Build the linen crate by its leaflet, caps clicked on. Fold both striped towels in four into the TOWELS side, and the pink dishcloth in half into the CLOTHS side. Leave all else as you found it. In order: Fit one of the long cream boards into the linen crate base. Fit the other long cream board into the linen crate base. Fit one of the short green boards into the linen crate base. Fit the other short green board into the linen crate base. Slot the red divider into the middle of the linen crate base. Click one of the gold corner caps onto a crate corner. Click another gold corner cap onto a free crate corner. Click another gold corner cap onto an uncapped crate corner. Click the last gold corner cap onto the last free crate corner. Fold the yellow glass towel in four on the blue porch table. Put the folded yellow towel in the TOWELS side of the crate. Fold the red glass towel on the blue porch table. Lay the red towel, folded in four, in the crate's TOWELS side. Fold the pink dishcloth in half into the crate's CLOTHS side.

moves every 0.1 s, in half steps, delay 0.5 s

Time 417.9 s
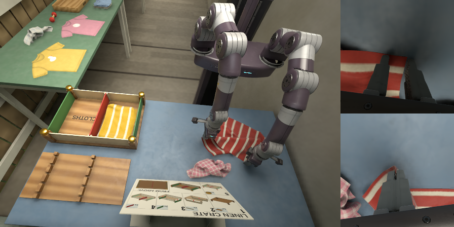C556 R560698343500600500507500600002e556580376 L619711316503600504441505419028e626600357

hold
hold
L500502503
hold
hold
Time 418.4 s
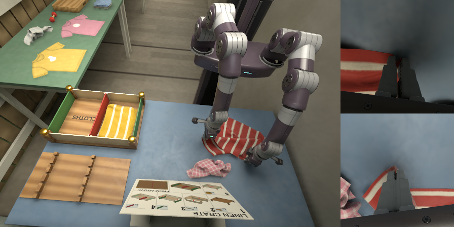C556 R560698343500600500507500600002e556580376 L619711315503600504441505419002e626600357

L500504503
hold
hold
L500502503
hold
L500504503
hold
hold
L500502503
hold
L500504503
hold
hold
hold
L500502503
hold
hold
L500504503
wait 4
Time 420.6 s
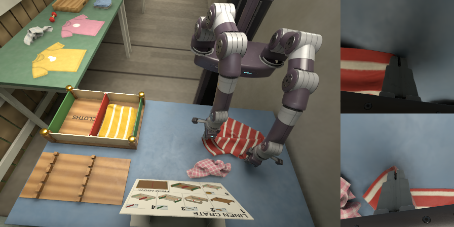C556 R560698343500600500507500600002e556580376 L619711315503600504441505419002e626600357

L500502503
hold
hold
L500504503
hold
hold
hold
L500502503
hold
L500504503
hold
hold
hold
L500502503
hold
L500504503
hold
hold
hold
L500502503
hold
L500504503
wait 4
R498488501 L502482509500496500500
R496478501500498500500 L503458513498490501500
R493468504 L503434516497484503500
R491460505500496500500 L504418520497482503500
R492458507500496500500 L504412526497480503500
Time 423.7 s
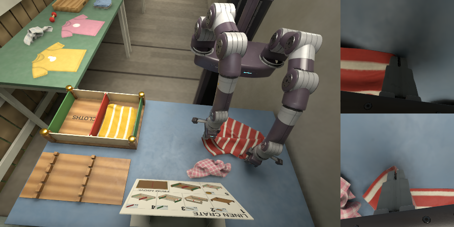C556 R560698343500600500507500600002e556580376 L619711315503600504441505419002e626600357

R494458508500496500500 L502414530497480503500
R492452512 L502424536498482501500
R490446516 L503434540500484500500
R492444521 L504440544503484500500
R493444522 L503444548503486500500
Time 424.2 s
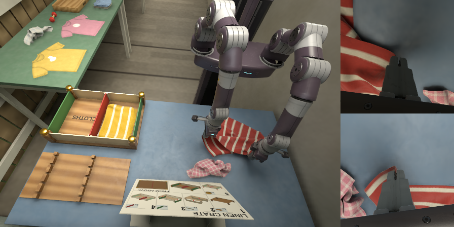C556 R559691344500600500504500600002e555572379 L619696319501600501452502412002e627581362

R493446525 L501444550502486499500
R493446525 L501444550502486499500
R491446524 L501444550501486502500
R491446524 L502444551501486502500
R494446524 L502446551502486499500
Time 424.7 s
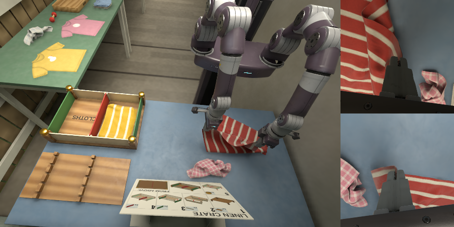C556 R557676348500600500503500600002e553559386 L620677329500600500467500406002e629562372

R496446525 L501446552502486499500
R497446530 L501446552503488500500
R496448532 L501446552503490500500
R498450537 L500448551503492500500
R497450540 L500450551503494500500
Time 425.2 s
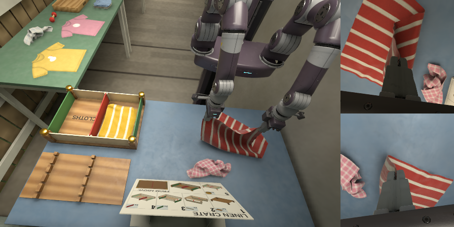C556 R555662354500600500503500600002e552547396 L621662342500600499480499402002e631548386

R499452541 L500452551500496500500
R499452541 L501452552500496500500
R499452541 L502450551503496500500
R499452541 L501450550503496500500
R499452541 L500452551502494499500
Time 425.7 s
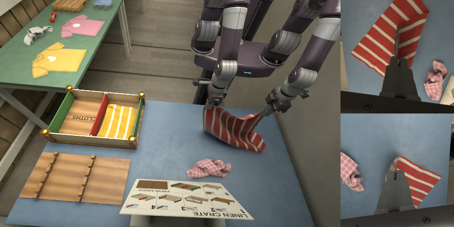C556 R554647363500600500503500600002e551537410 L621647356500600500490500401002e634537402

R500454540 L500454551
R499464533 L500464540503498500500
R500476521 L500476527503498500500
R499488508 L501486513
Re501482489 Le496476490
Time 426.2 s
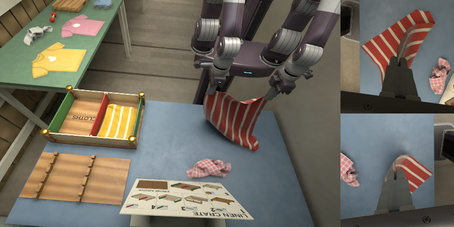C556 R553634374500600499503501600002e550530426 L621634370500600499494499400002e639530420

Le494478487
L500500500
R500498500
hold
hold
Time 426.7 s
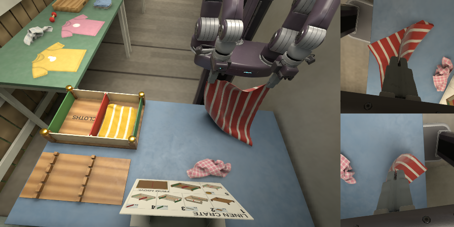C556 R553627380500600500503500600002e550526433 L621627377500600500496500400002e641526427

hold
R500498500 L500498500
R500492500e500492500 L500490500e499488498
R501480502e500480500 L500480500e499476498
R501468502e500468500 L498468501e499466498
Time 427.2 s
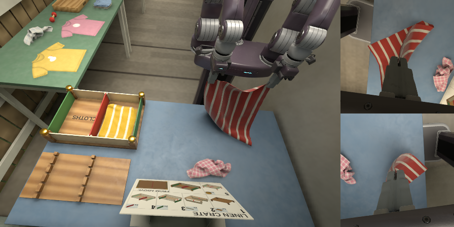C556 R553627380500600500503500600002e550525432 L621627377500600500496500400002e641526427

R498458501e500460500 L498458501e501460502
R498448501e500454506 L501450502e502456506
R501446502e500454506 L501448502e502454506
R501450502e500456503 L500450500e501454504
R500456500e500458500 L500456500e500456500
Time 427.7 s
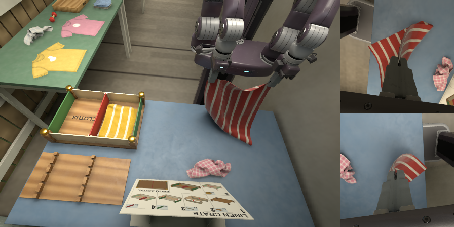C556 R553624380500600500503500600002e550522432 L621624377500600501496501400002e641522427

R500460500e500458497 L500460500e500458500
R500456500e500458500 L500456500e501458502
R500456500e501458502 L498456501e501456502
R500458503e500458500 L500460503e500458500
R500456503e500458500 L501458502e500456500
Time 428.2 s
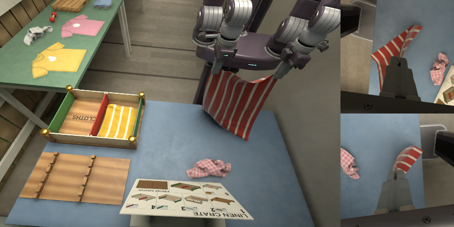C556 R553611380500600500503500600002e550509433 L621610377500600500496500400002e642510428

R500456500e500456500 L500454500e500456500
R500458500e500458497 L500458500e500456500
R500462500e500458497 L501460502e500458500
R500460500e502458499 L501460502e500458500
R500462503e500458497 L498464501e499458496
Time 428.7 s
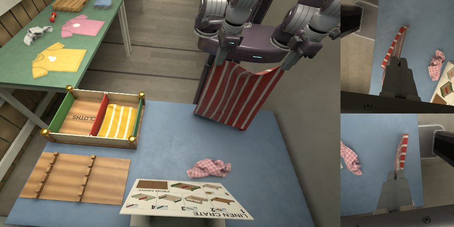C556 R553599380500600500503500600002e549497434 L621599377500600500496500400002e642498428

R500472503e500464494 L498474501e496462493
R500486500e500480494 L500484500e499478496
hold
hold
hold
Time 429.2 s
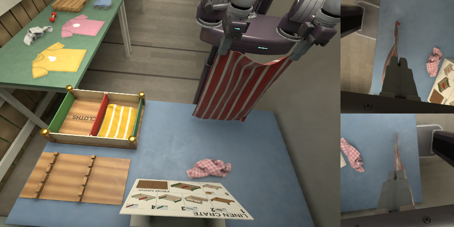C556 R553587380500600500503500600002e550485433 L621587377500600500496501400002e641486427

hold
hold
hold
hold
hold
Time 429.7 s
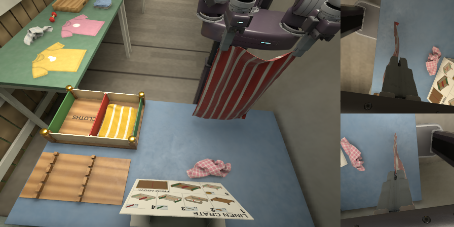C556 R553585380500600500503500600002e550483432 L621585377500600501496501400002e641484427

hold
hold
hold
hold
hold
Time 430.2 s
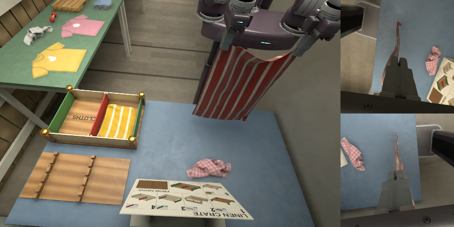C556 R553585380500600500503500600002e550483432 L621585377500600500496500400002e641484427

hold
hold
hold
hold
hold
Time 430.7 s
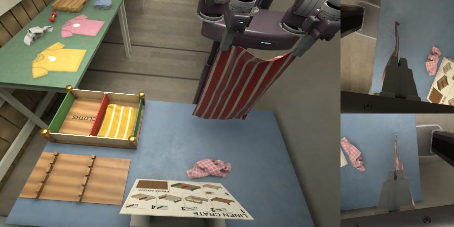C556 R553585380500600500503500600002e550483432 L621585377500600500496500400002e641484427

hold
hold
hold
hold
hold
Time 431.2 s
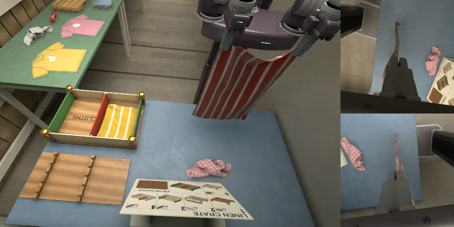C556 R553585380500600500503500600002e550483432 L621585377500600500496500400002e641484427

R496494511503500500500 L501496510501500502500
R494490521506500500500 L503492521506498500500
R491488529508500501500 L505488530507498499500
R489486536510500499500e498488513 L506486537510500499500e504498510
R490488540511500501500e499490514 L506488540511500501500e505490512
R492492539511500501500e499496514 L505494539511500501500e504490510
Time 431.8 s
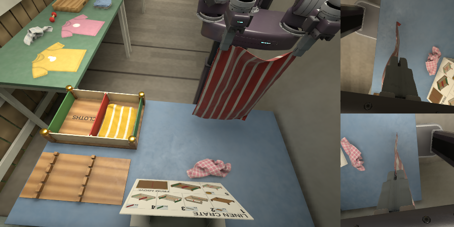C556 R553585380500600500503500600002e549483433 L621585377500600501496501400002e641484427

R493496538513500499500e498496510 L505498539511500501500
R496500538513500499500 L505500539511500498500
R498502531510500499500 L504500531510500499500
R497500521507500499500 L502500520506500500500
R498500510 L501500510504500499500
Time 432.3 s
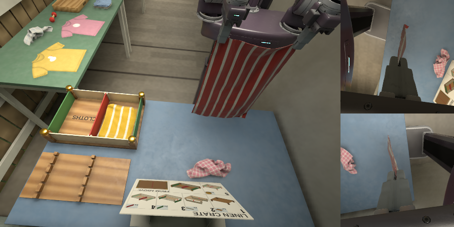C556 R550582389500600508503492600002e549481437 L622582387500600509497509400002e643482432

R500500503
hold
hold
hold
hold
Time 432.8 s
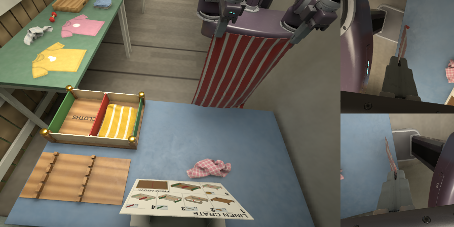C556 R549582397501599517503483599002e549481439 L623582394500599516497516401002e644481433

hold
hold
L500500500
hold
R500500500 L500500500
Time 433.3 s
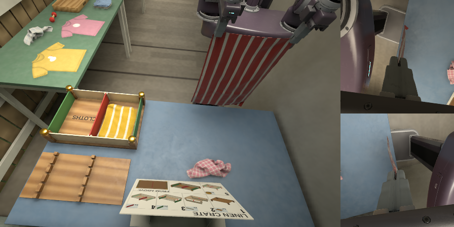C556 R549582397501599517503483598002e549481439 L623582394501598517497517402002e644481433

hold
hold
hold
R499506487498500501500 L499506487498500501500
R499514474496500501500 L500514473496500501500e489496472
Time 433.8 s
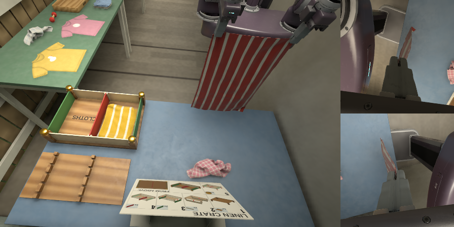C556 R549582397501599517503483598002e549481439 L623582394501599517497517402002e644481433

R498522459494500500500 L500522460493500501500e484496461
R497530452492500499500 L497528452490500501500e483500454
R499534450490500501500 L498534449489500499500
R499534453489500499500 L499534453489500499500
R497536454489500499500 L499534456490500501500
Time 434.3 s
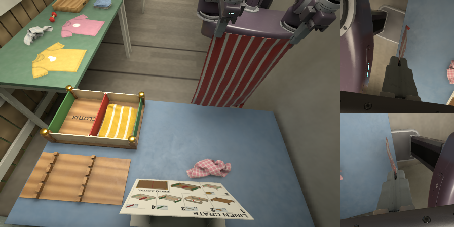C556 R549583395500599516503484599002e549481435 L623583393500599516497516401002e642481430

R497536457489500502500 L500536457490500501500
R499536456489500502500 L499536456487500501500
R500536457489500499500 L499536456489498499500
R500538457492500499500 L500538457493498501500
R497540457 L497538457496500501500
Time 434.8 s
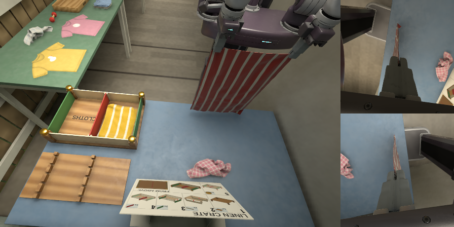C556 R549592382501600509504491600002e548484422 L623592380500600508496508400002e637482416

R498540459 L498538459
R500540460497500500500 L498540459497500500500
R498540462 L500540460
R497540463 L498540462
R500542463 L498540462
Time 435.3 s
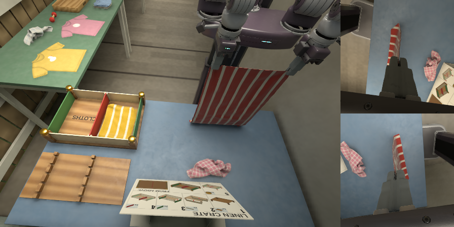C556 R548603370500600501504499600002e548491408 L622603367500600501497501400002e633488401

R498542462 L498540462
R498540462 L498540462
R498540462 L498542462
R498540462 L500540463
R498540462 L500540463
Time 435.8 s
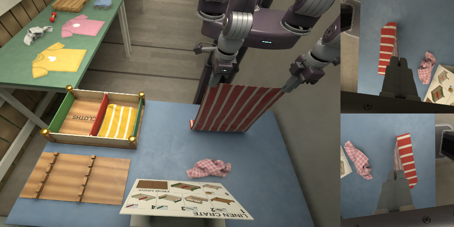C556 R548615358500600501504499600002e548501394 L622615355500600501497501400002e630497386

R500540463 L500540460
R498540462 L500540460
R498540462 L498540462
R498540462 L498540462
R498540462 L498540462
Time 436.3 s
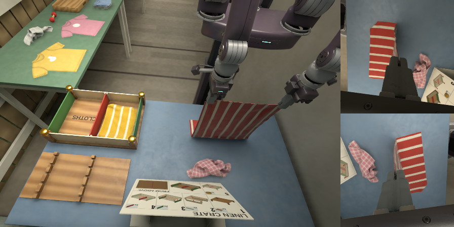C556 R547627346500600501504499600002e547513383 L621627344500600501497501400002e629509374

R498540462 L498540462
R497538463 L498538462
R498538464 L500538463
R499530472 L499530472
R498520483 L500520482
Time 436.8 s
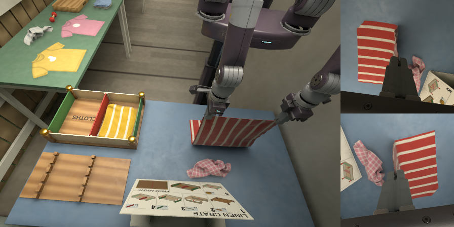C556 R547639335500600501504499600002e547527374 L621639332500600501497501400002e628522364

R499508493 L499508493
hold
hold
hold
hold
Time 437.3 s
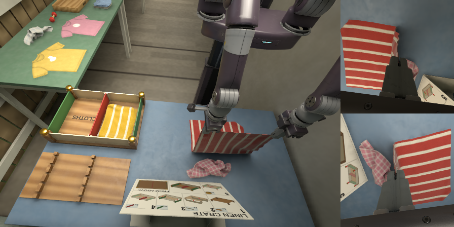C556 R546649325500600501504499600002e547539369 L621649322500600501497501400002e628533358

hold
hold
hold
hold
hold
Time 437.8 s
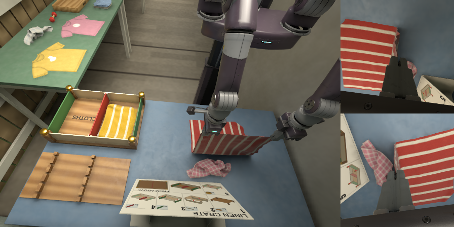C556 R546650325500600500504500600002e547539369 L621650322500600500497500400002e628533358

hold
hold
hold
hold
hold
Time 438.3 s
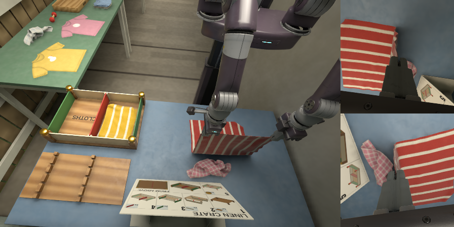C556 R546650324500600500504500600002e547539369 L621650322500600500497500400002e628533358

hold
hold
R500484500498500501500 L501482502497500500500
R500468500497500500500 L501466502
R500452503497498500500 L500452503497500500500
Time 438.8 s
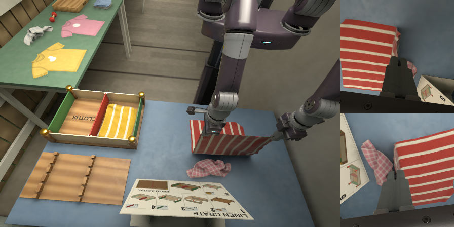C556 R546650324500600500504500600002e547539369 L621650322500600500497500400002e628533358

R500442503496500501500 L500440503497500500500
R501438502496500501500 L500434503496500501500
R500438500497500500500 L501434502
R498438501497500500500 L500434500497500500500
R498440501497500500500 L500436500496500498500
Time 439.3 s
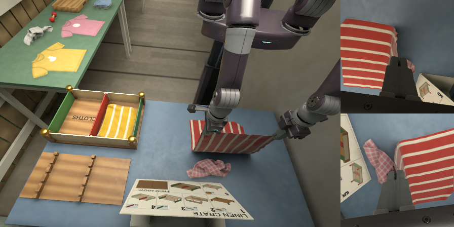C556 R546644324500600499504501600002e547534371 L621644322500600498497498400002e628527360

R500440503497500500500 L500436503497500500500
R501438504497500500500 L500434503497500500500
R501438507496500501500 L501436507497500500500
R501438507496500501500 L501436507496500501500
R499440508497500500500 L501436510496500501500
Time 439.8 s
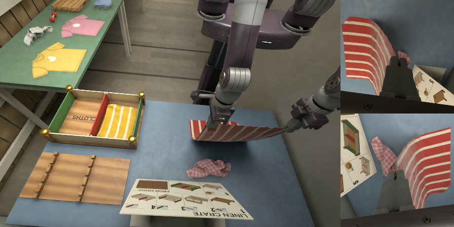C556 R546627324500600495504505600002e547521376 L621626321500600494497494400002e629514368

R499440508497500500500 L501436510497500500500
R501440510496500501500 L501436510497500500500
R501440510496500501500 L501438510497500500500
R501438510497498500500 L499436511497500500500
R501440510497498500500 L499438511497500500500
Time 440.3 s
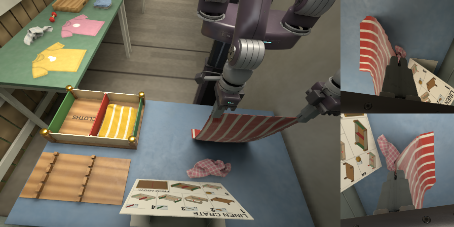C556 R546610325499600491504509599002e547509384 L621608323499600490497490401002e631502377

R501454510497500500500 L499450508497500500500
R501470507 L500468506
R500484503 L500484503
R500494500 L501496502500500500500
hold
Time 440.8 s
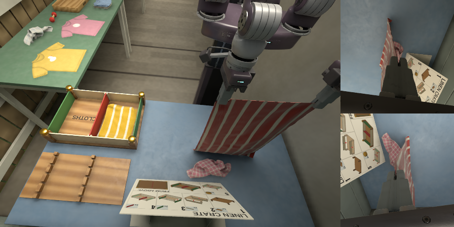C556 R547594328499599487503513599002e548499393 L621590325499599487497487401002e633493388

R500498503497500500500 L500498503
hold
hold
hold
hold
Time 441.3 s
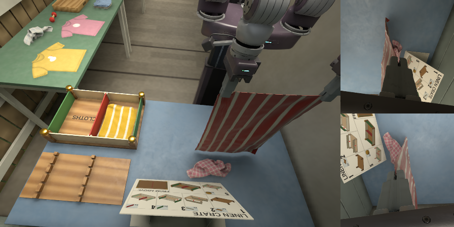C556 R547590328499599487503513599002e548497395 L621586325499599486497486401002e633491390

hold
hold
hold
hold
hold
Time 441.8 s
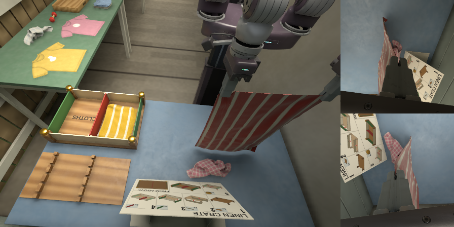C556 R547590328499599486503514599002e548497395 L621586326499599486497486401002e633491390

hold
hold
hold
hold
hold
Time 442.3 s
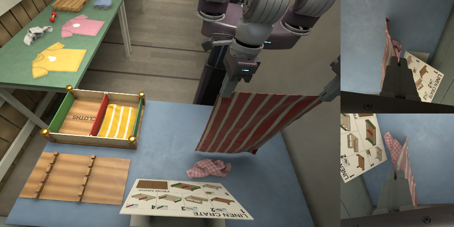C556 R547590328499599486503514599002e548497395 L621586326499599486497486401002e633491390

hold
hold
hold
hold
hold
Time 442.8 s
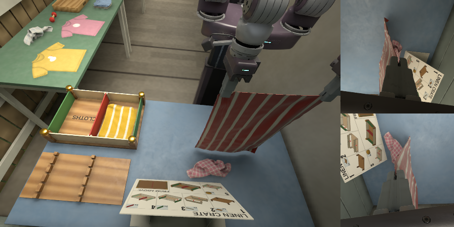C556 R547590328499599486503514599002e548497395 L621586325499599486497486401002e633491390

hold
hold
hold
hold
hold
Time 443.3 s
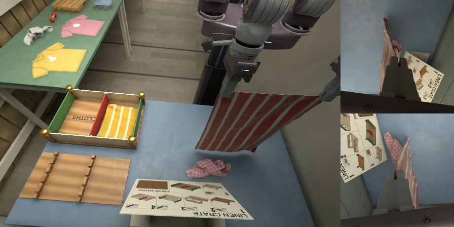C556 R547590328499599486503514599002e548497395 L621586326499599486497486401002e633491390

hold
hold
R500510503503500500500 L501510504
R501524507 L501522507503500500500
R500534516506500500500 L500532516507500499500
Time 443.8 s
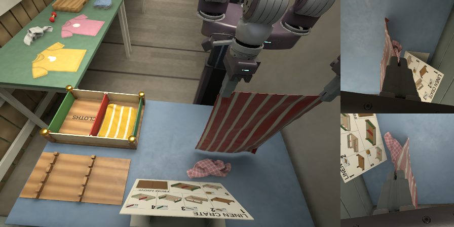C556 R547590328499599486503514599002e548497395 L621586326499599486497486401002e633491390

R500534524507500499500 L500536524507500499500
R502530536507500499500 L502532536507500499500
R503524546508500501500 L503524546508500501500
R503522548508500501500 L501522550508500501500
R501526547507500499500 L501524547506500500500
R502530541504500499500 L502528541504500499500
